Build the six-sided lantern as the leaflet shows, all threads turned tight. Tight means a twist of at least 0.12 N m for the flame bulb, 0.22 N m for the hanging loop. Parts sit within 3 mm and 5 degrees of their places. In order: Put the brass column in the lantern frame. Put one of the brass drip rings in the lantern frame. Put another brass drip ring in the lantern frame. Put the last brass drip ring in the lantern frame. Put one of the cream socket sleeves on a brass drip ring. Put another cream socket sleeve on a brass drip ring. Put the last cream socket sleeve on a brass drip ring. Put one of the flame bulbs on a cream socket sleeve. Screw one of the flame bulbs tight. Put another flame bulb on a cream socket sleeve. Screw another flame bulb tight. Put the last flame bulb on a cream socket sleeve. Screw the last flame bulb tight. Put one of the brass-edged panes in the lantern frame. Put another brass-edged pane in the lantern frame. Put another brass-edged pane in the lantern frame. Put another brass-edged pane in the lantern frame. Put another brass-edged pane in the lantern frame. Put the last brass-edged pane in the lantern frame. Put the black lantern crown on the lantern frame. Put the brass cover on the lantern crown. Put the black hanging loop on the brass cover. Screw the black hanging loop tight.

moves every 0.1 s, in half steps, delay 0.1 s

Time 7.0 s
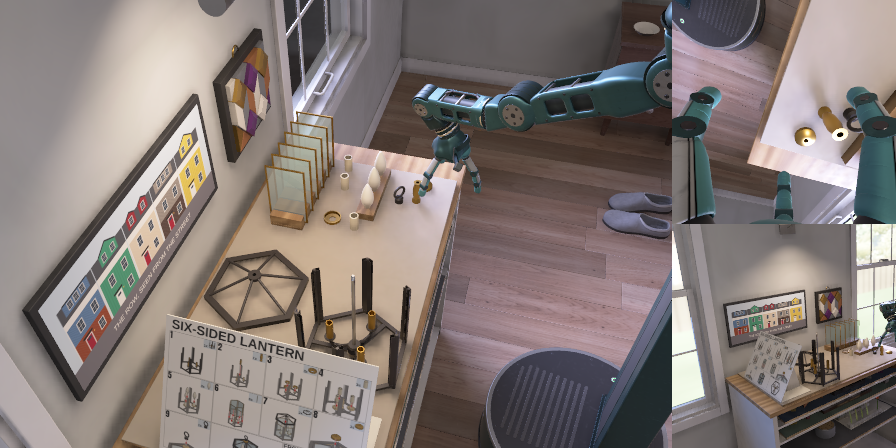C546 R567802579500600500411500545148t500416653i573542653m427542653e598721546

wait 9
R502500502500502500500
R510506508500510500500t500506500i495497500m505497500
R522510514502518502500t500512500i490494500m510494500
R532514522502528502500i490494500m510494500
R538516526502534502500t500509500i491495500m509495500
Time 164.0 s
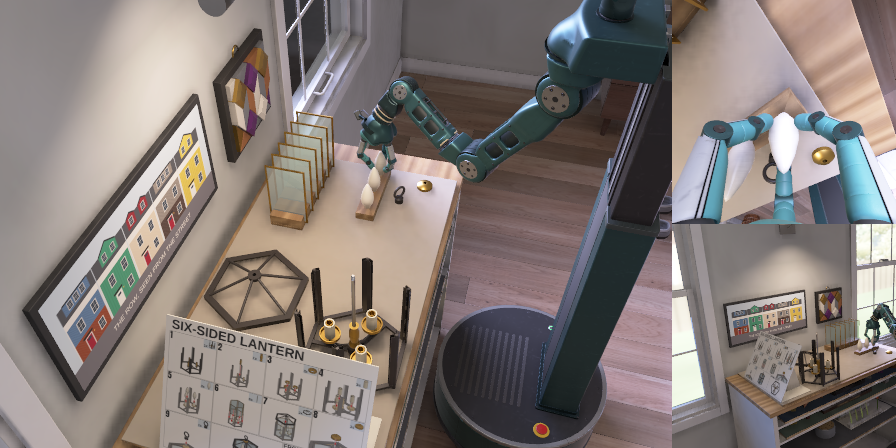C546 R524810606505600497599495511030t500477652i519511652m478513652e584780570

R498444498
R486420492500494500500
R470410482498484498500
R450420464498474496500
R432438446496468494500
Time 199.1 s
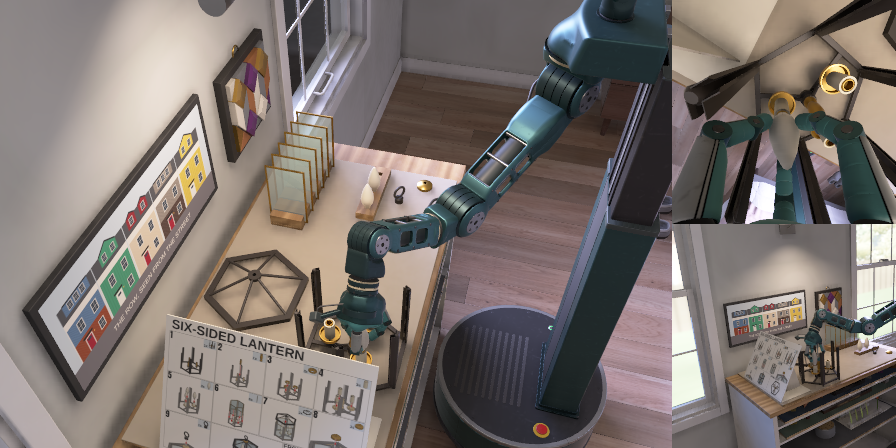C546 R506790444499600505531496595030t500477652i520512652m480512651e561752497

R500500500500504500500t500507497i493496497m507496497
Rt500506498i495497498m505496498
hold
Rt500505498i496497498m504497498
Rt500502499i498499499m502499499
R500500500500498500500t500499500i500500499m499500500
Rt500499500i501500500
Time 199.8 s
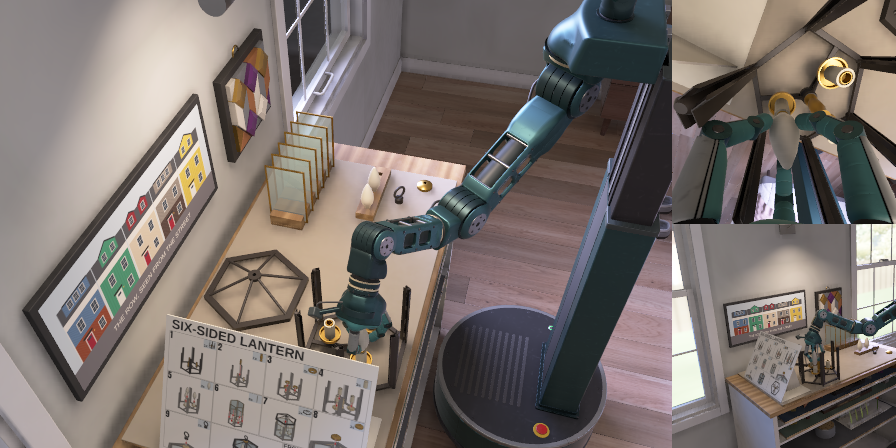C546 R506790444499600505532496595032t500476652i521512652m479512652e561753496

R500500500500494500500t500499500i501501500m499501500
R500500500502460498500
R500500500502422496500
R500500500500404494500
R498500500500402494500
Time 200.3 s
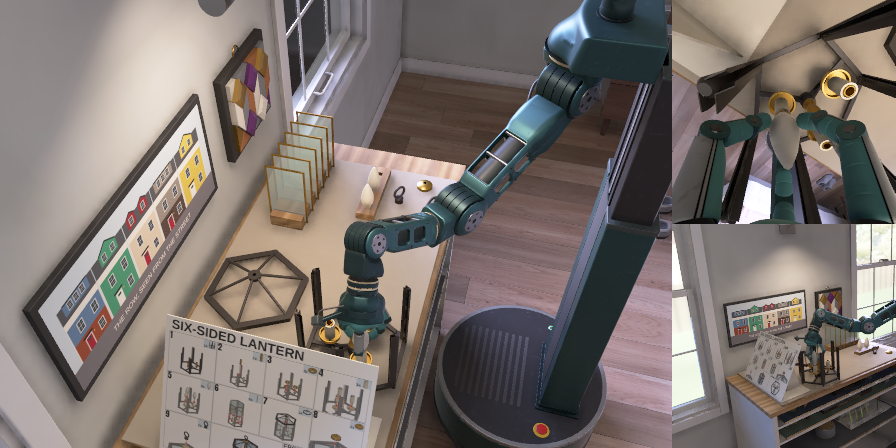C546 R506790444499600506485494599034t500475652i522513652m478513652e556745496

R500498500500430496500
R502498500498470498500
hold
R500500502500500500500
Ri502501501m499500501
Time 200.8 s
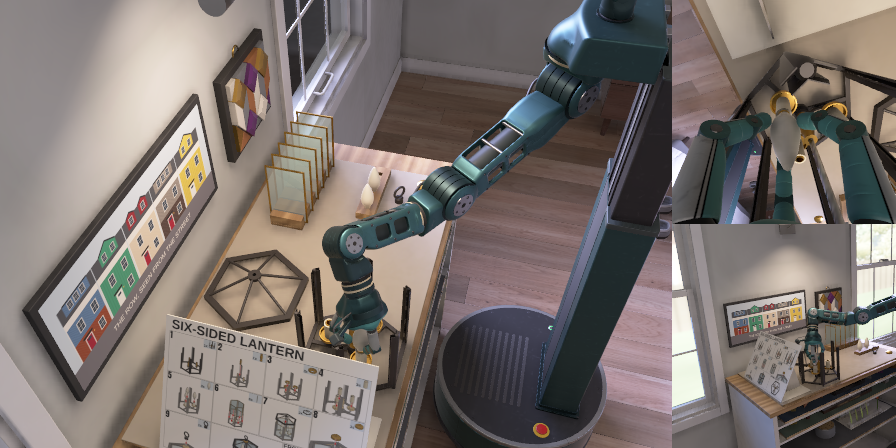C546 R506790443499600505455495589035t500475652i522513652m478513652e552736495

Rt500504500m503498501
R500500500500502500500
R500500500500504500500t500504500m504498500
R500502500500506500500t500501499i498499499m502499499
R498502500500532502500t500504498i494496498m506496497
R498502502500568504500t500507497i490494496m510494495
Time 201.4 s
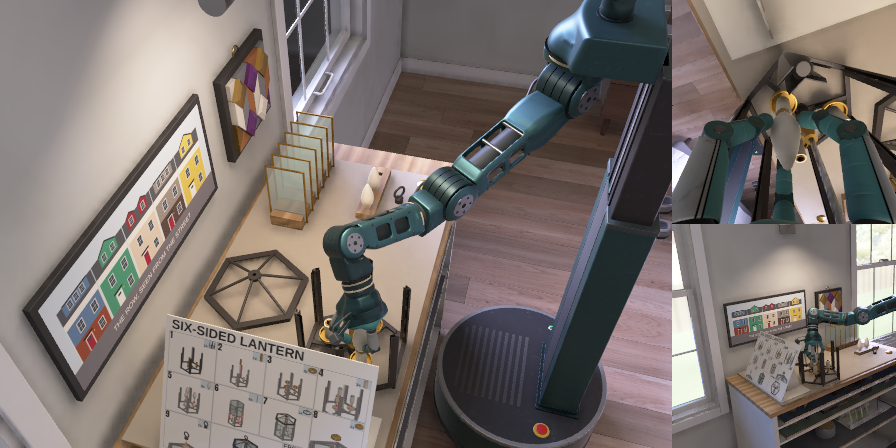C546 R506790443499600505465495593032t500477652i522513652m480512653e554740495

R498500500500592506500t500509497i490494496m511494495
R500500500500602506500
R500500500498578504500
R500500500498536502500
Rt500507497i493496497m508495496
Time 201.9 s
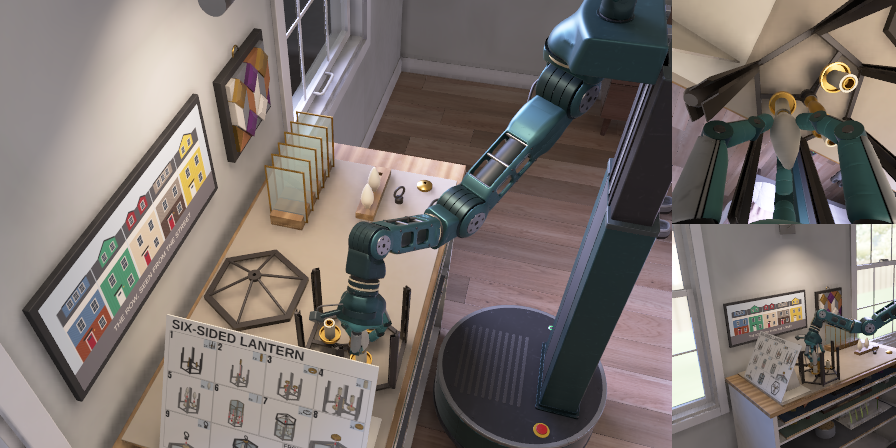C546 R506790443499600504532496595030t500477652i521512652m480511652e561753497

Rt500506498i495497498m507496497
Rm506496497
Rt500503499i498498499m503498499
Rt500500499i499500500m501500500
Rt500499500i501500500m499500500
R500500502500498500500t500498500i501501500m499501500
R500500502502472498500m499501500
R500502502502430496500
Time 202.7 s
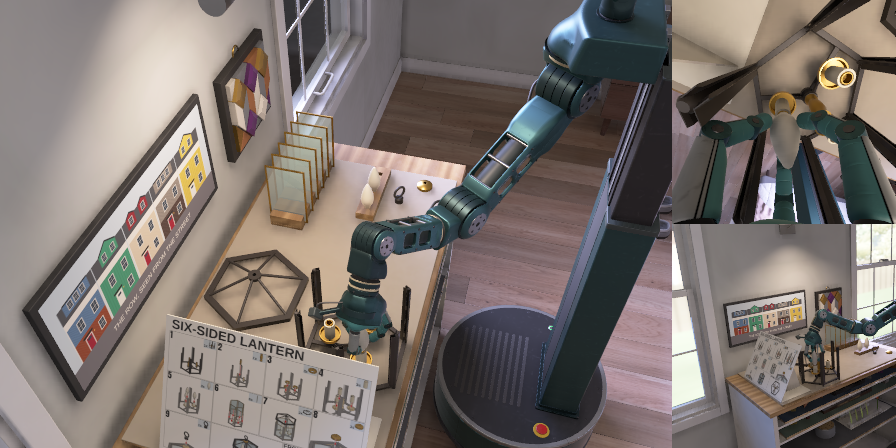C546 R506790443499600505529496595034t500475652i522513652m479512652e561752497

R500500500500406496500
R498500500500402494500i499500500
R500498500500420496500
R500498500498458498500
R500500500
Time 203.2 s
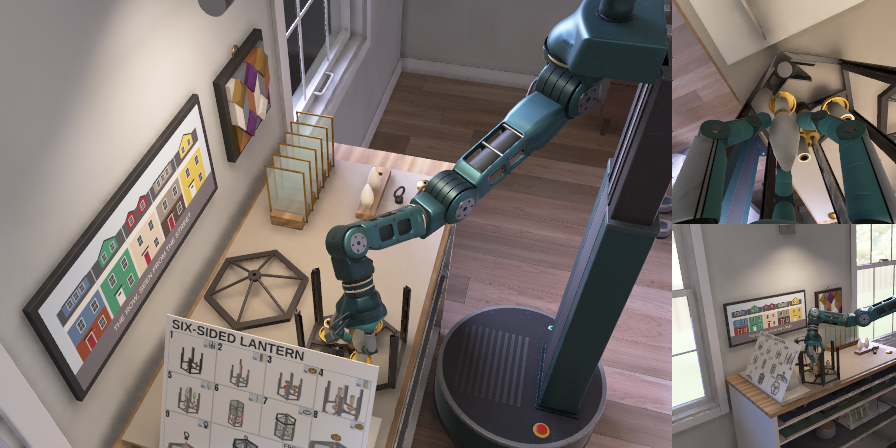C546 R506790443499600505455495589034t500475652i522513652m478513652e553737495

hold
hold
Rt500505500i497498500m504498500
R500500500502502500500
R500500500502504500500t500505500m501500500
R500500500500510500500t500502499i497498499m504498498
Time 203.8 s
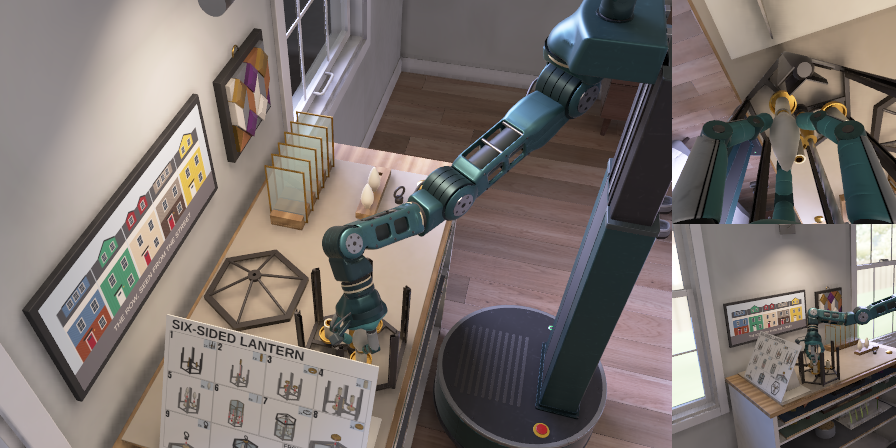C546 R506790443499600505456495589032t500477653i521512652m479512653e553736495

R500502502500542502500t500505497i493496497m508495496
R498502502500578504500t500506497i492496496m509495496
R500500500498598506500
R500500500498600506500t500507497i492495496m509495496
R500500500498566504500t500508497i491495496m510494496
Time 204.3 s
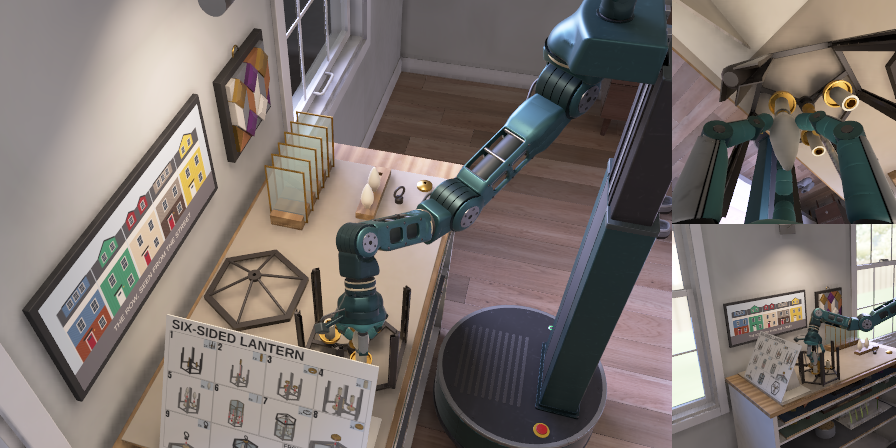C546 R506790443499600505522495598030t500477652i521512652m480512652e560751497

R500500500500526502500i490494496
hold
Rm510494496
Rt500507497i492495496m508495496
Rt500502499i497498499m503498499
Rt500499500i501500500m499500500
R500500500500498500500t500499500i501501500
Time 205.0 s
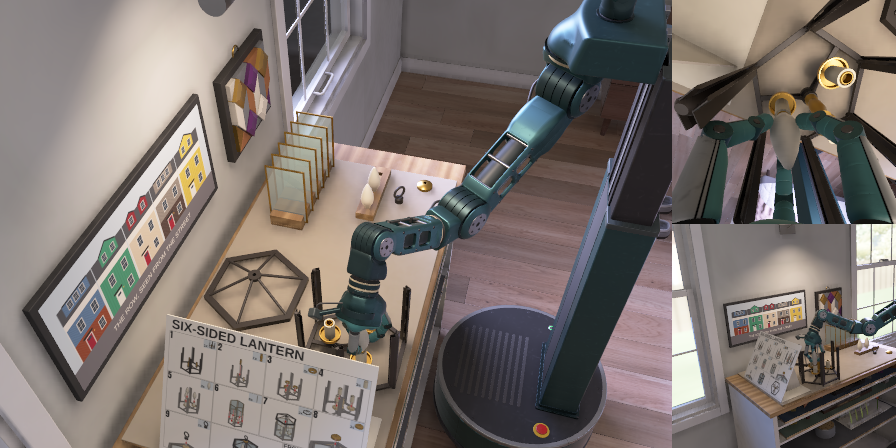C546 R506790443499600505533495594031t500476652i521512652m479512652e561752496

R500500500500494500500t500498500i502501500m498501500
R500500502500460498500
R500500502500420496500
R500500500500402494500
R498500500500402494500i499500500
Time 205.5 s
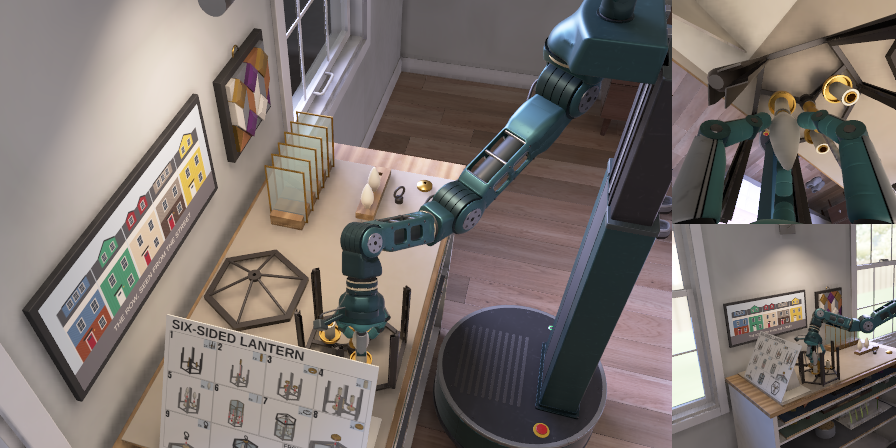C546 R506790444499600505484494599035t500474652i523513652m478513652e556745496

R500498500500432496500
R502498500500472498500t500499500
R502500500500494500500
Ri501500500
Rt500501500
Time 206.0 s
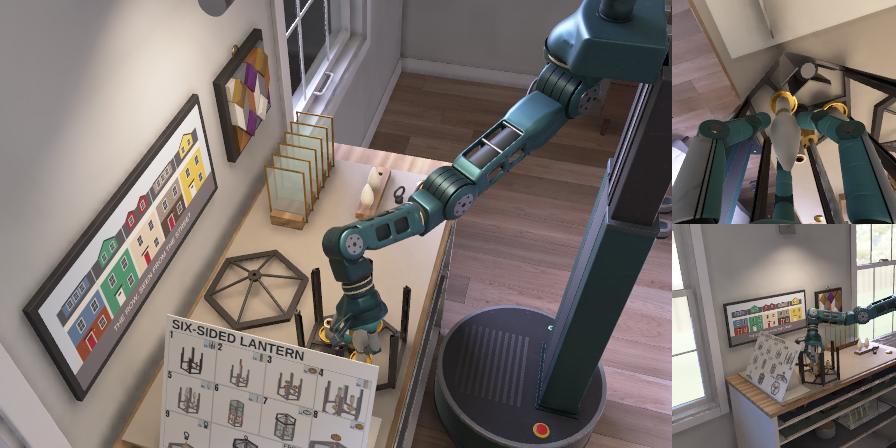C546 R506790443499600505455495589036t500474652i523513652m478513652e552736495

Rt500505500m504498500
R498500500500502500500
R498500500500504500500t500505500
R498500502500506502500t500501499i498499499m502499499
R498500502500532502500t500504498i494496498m506496497
R498502502500568504500t500508496i490494496m510494495
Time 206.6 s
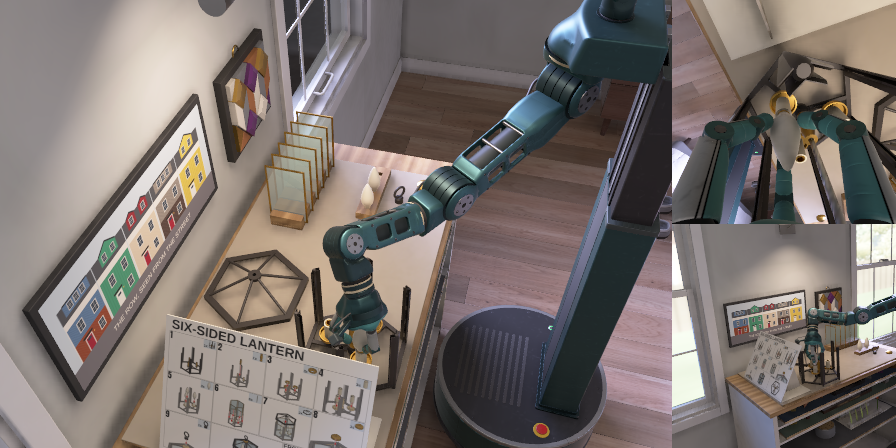C546 R506790444499600505465495593032t500476653i522513652m480512652e554740495

R500502500498592506500i492495497m509495496
R500500500498602506500t500507497i494497498m507496497
R500500500498578504500t500508497i493496497m508495496
R500500500500536502500i492495497m509494496
Ri493496497m508495497
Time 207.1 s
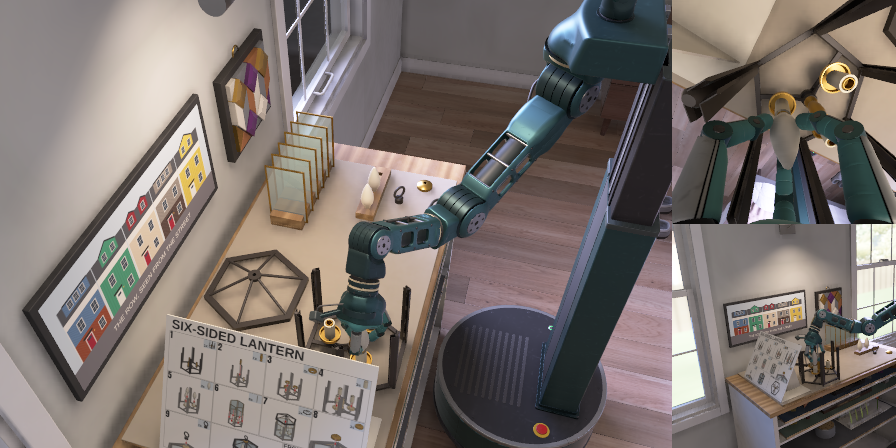C546 R506790443499600505532496595030t500477652i521512652m480511652e561753496

R500500500500500500500t500506498i495497498m506496498
Rm506496498
Rt500503499i498498499m503498499
Rt500500499i499500500m501500500
R500500500500498500500t500499500i501500500m499500500
Rt500498500i501501500m499501500
R500500500500472498500
